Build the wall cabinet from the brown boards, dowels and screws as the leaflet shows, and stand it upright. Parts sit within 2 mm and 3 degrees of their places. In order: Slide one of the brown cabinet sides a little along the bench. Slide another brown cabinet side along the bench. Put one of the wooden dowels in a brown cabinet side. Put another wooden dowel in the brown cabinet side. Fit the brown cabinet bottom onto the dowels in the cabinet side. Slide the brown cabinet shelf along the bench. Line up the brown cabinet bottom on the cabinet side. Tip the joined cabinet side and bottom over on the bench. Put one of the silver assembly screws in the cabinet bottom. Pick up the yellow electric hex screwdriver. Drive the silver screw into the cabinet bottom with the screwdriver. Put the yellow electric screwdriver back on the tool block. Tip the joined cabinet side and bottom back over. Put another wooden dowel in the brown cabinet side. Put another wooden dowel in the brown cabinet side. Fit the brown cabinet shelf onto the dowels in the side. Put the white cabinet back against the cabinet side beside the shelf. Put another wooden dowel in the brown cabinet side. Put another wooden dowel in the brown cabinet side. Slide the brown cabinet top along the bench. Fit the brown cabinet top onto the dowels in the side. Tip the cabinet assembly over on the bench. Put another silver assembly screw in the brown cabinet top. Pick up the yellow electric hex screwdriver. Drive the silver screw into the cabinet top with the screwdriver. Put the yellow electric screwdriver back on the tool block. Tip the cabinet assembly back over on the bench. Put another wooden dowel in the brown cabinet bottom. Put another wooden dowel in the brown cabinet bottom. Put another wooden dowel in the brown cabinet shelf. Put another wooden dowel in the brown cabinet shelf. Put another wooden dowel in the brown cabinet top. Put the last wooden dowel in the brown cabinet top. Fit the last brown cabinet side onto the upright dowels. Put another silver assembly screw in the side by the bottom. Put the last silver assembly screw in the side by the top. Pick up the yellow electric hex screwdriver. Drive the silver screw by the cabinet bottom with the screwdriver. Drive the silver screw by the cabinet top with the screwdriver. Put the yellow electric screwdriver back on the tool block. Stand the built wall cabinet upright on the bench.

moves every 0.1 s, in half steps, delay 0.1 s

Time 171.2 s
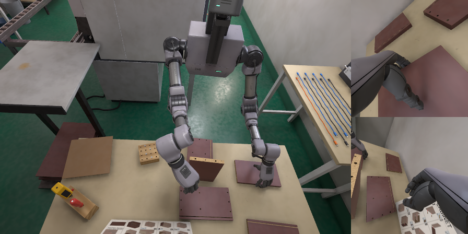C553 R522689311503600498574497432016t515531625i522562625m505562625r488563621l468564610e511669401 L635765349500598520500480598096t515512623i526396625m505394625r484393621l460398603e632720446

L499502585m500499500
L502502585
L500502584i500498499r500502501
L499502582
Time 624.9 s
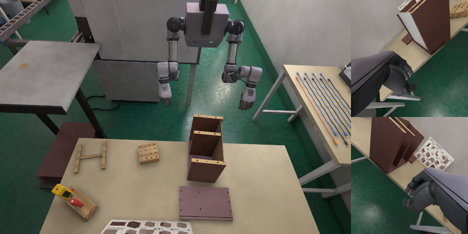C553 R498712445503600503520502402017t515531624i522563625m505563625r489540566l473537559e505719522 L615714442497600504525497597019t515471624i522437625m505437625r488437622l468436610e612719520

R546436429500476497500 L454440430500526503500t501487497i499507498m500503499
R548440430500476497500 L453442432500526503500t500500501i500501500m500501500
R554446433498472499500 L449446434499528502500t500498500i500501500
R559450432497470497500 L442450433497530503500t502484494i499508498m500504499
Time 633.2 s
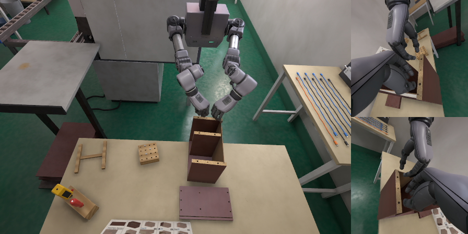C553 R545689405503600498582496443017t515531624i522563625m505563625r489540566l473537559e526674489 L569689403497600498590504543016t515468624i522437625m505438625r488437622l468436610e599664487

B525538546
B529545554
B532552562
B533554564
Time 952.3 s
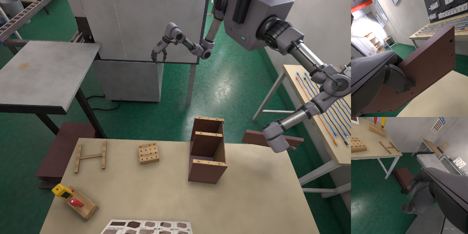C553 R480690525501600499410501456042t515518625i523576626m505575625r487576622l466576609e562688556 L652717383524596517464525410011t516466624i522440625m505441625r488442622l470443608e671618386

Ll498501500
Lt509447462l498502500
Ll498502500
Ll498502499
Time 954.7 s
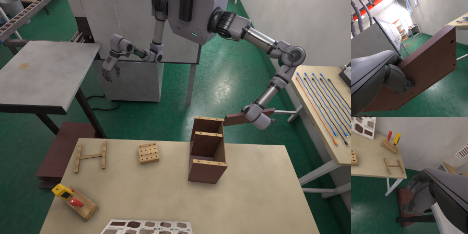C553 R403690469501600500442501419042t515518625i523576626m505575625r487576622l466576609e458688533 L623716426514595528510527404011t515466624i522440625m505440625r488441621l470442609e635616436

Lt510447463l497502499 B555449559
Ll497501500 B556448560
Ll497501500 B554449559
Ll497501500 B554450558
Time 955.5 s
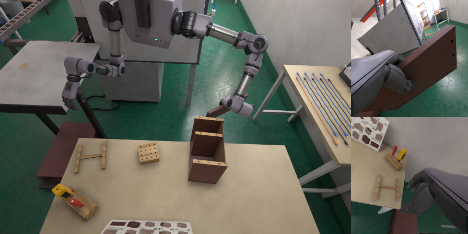C553 R369690409501600501473501404042t515518625i523576626m505575625r487576622l466576609e399688488 L590716445503595531542527413011t515466624i522440625m505440625r488441621l470442608e598616459

Ll497502500 B548454552
Ll497502500 B546456550
Li497532482l497502500 B544458549
Ll497502500 B540462544
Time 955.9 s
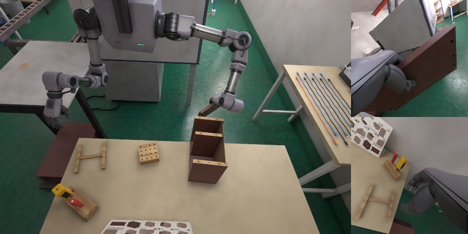C553 R361690380501600501488501401042t515518625i523576626m505575625r487576622l466576609e378688463 L574716449498595531555527421011t515466624i522440625m505440625r488441621l470442609e580616464

Ll497502500 B538464542
Ll497502499 B535466538
Ll497503499 B532469535
Ll497502500 B529472532
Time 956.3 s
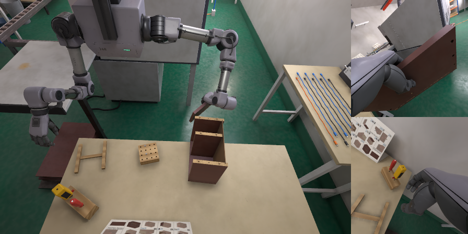C553 R358690356501600501501501400042t515518625i523576626m505575625r487576622l466576609e366688441 L561716450495595531564527428011t515466624i522440625m505440625r488441621l470442608e566616466

Ll497501500 B525475528
Ll497501500 B521479523
Ll497502500 B517483519
Ll497502500 B514486515
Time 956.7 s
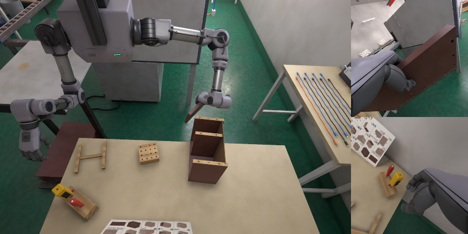C553 R358690340501600501509501400042t515518625i523576626m505575625r487576622l466576609e359688427 L553716451492595530570527433011t515466624i522440625m505440625r488441621l470442609e557616467

Ll497502500 B510490511
Ll497503499 B506494507
Ll497503499
Ll497502500
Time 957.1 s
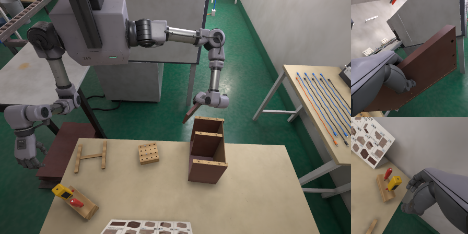C553 R358690334501600501512501401042t515518625i523576626m505575625r487576622l466576609e357688422 L550716451492595530572527436011t515466624i522440625m505440625r488441621l470442608e554616467

Ll497501500
Ll497501500
Ll497502500
Ll497502500
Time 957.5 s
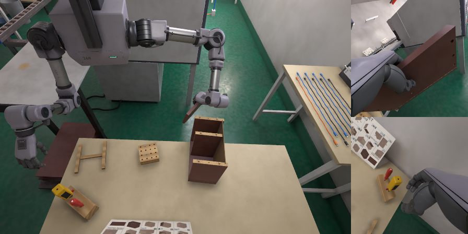C553 R358690334501600501511501401042t515518625i523576626m505575625r487576622l466576609e357688423 L550716451492595530572527436011t515466624i522440625m505440625r488441621l470442609e554616467

Ll497502500
Ll497502499
Ll497502499
Ll497502500
L506496500l496501500
L530496499t509448463l496501500
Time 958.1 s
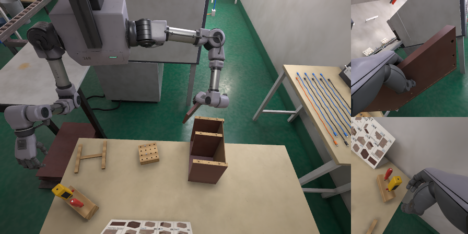C553 R358690334501600501511501401042t515518625i523576626m505575625r487576622l466576609e357688423 L550716451492595530572527436011t515466624i522440625m505440625r488441621l470442609e554616467

L559496498l497502500
L583498497498498496500l496501500
L596500497498498490500l496502500
L596502497498496480500l497502500
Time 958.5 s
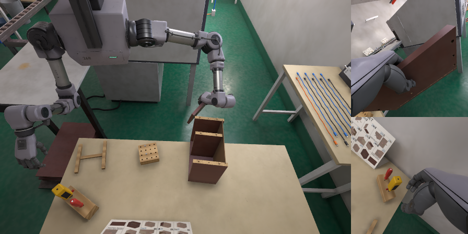C553 R358690334501600501512501401042t515518625i523576626m505575625r487576622l466576609e357688423 L563716450493595529573525436011t515466624i522440625m505440625r488441621l470442609e551627471

L589504496498492472500l496502500
L579506496496490465500l497502499
L570506494495492462500l497503499
L566504493497492461500l496502500
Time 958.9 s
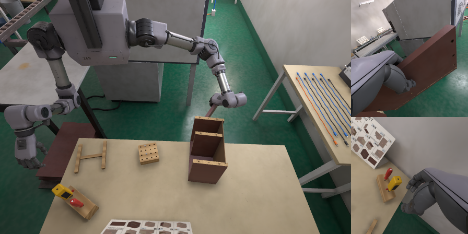C553 R358690334501600501512501401042t515518625i523576626m505575625r487576622l466576609e357688423 L582718449511596527580508440011t515466624i522440625m505440625r488441621l470442608e550632470

L562506492495490462500l496500500
L563506493494490464500l496501500
L562506495494492464500t509448464l496502500
L563506493495492462500l496502500
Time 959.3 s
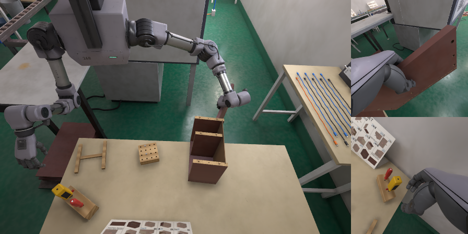C553 R358690334501600501511501401042t515518625i523576626m505575625r487576622l466576609e357688423 L595719448534591525583484446011t515466624i522440625m505440625r488441621l469441608e549635469

L563506493494490464500l496502500
L563504490492490462500l496502500
L560500488492492462500l496502500
L557494482492492462500l496502500
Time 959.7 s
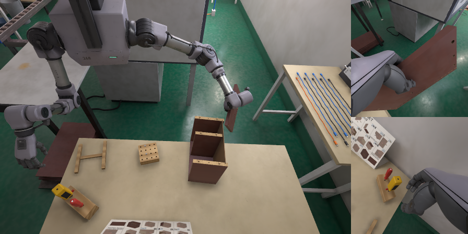C553 R358690334501600501511501401042t515518625i523576626m505575625r487576622l466576609e357688423 L609721447554580524579460454011t515466624i522440625m505440625r488441621l470441609e547641467

L554490480492492462500t510448464l496502500
L550484474490492463500l496502500
L546480470488492464500l496502499
L545478468487494463500l496503499
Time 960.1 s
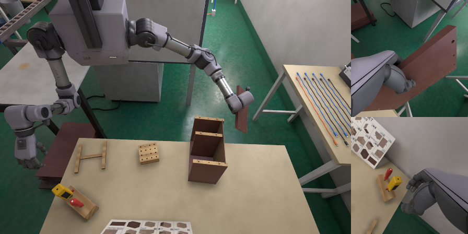C553 R358690334501600501511501401042t515518625i523576626m505575625r487576622l466576609e357688423 L620718442572565524569438462011t515466624i522440625m505440625r488441621l470442609e545644465

L540478465486494464500l496502500
L536474463484494466500l496501500
L535472461484492466500l496501500
L530472458483494467500l496501500
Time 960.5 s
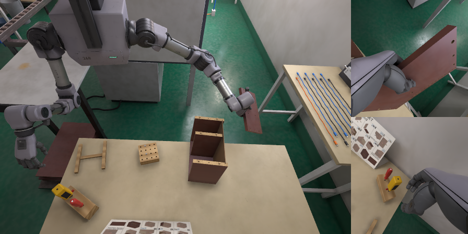C553 R358690334501600501511501401042t515518625i523576626m505575625r487576622l466576609e357688423 L629713435585548522553419473011t515466624i522440625m505440625r488441621l470442608e545646464

L524472455480494468500l496501500
L523470454479494469500l496501500
L520470451478494471500l496501500
L516468450475494471500m500517491l496502500
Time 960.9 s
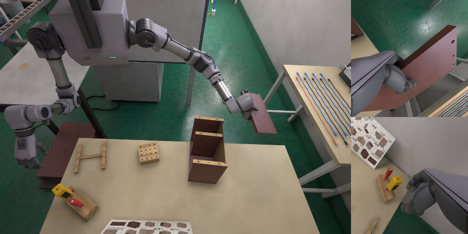C553 R358690334501600501511501401042t515518625i523576626m505575625r487576622l466576609e357688423 L634707425593531521534407488011t515466624i522440625m505440625r488441621l469441608e544648462

L511468449473494473500l496502500
L508468450475496474500l496501500
L504470449474496475500l496501500
L500468448471496476500l496502500
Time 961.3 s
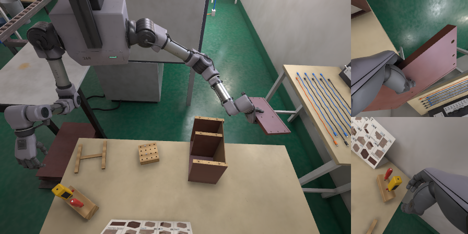C553 R358690334501600501511501401042t515518625i523576626m505575625r487576622l466576609e357688423 L636700414596517521515402508011t515466624i522440625m505440625r488441621l469441608e543650461

L498468449471494478500l496502500
L494468448470496480500l496502500
L490470447467496480500l496502500
L487470450469496481500l496502500
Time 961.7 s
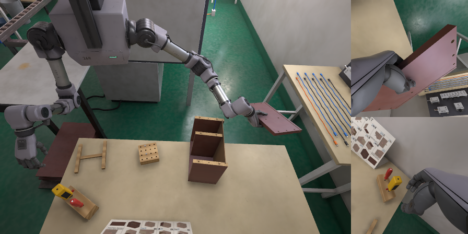C553 R358690334501600501511501401042t515518625i523576626m505575625r487576622l466576609e357688423 L635693403597507522500405530011t515466624i522440625m505440625r488441621l470442609e541652460

L486470449467496483500l496502500
L483470452467496483500i497533481l496502500
L479470454466496485500l496502500
L478472455465496486500l496502500
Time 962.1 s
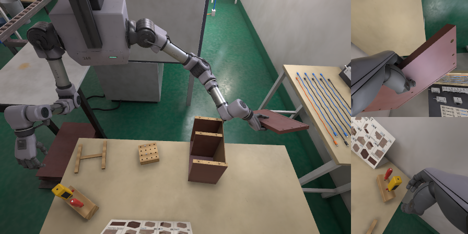C553 R358690334501600501511501401042t515518625i523576626m505575625r487576622l466576609e357688423 L631687393597502525488416553011t515466624i522440625m505440625r488441621l470442609e540655458

L478474455466496487500l496502499
L475474458465496489500l496502499
L472474461465496489500l496502500
L471476463464496490500l496500500
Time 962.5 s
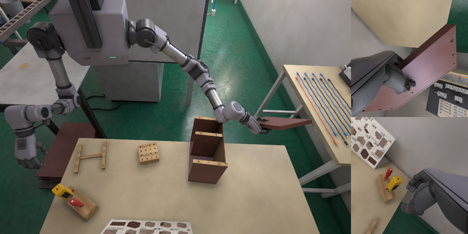C553 R358690334501600501511501401042t515518625i523576626m505575625r487576622l466576609e357688423 L625682384596501528480434572011t516466624i522440625m505440625r488441621l470442608e537658456

L470476464465496492500l496500500
L469476466465494492500l496501500
L466478469465494492500
L466480472465496492500
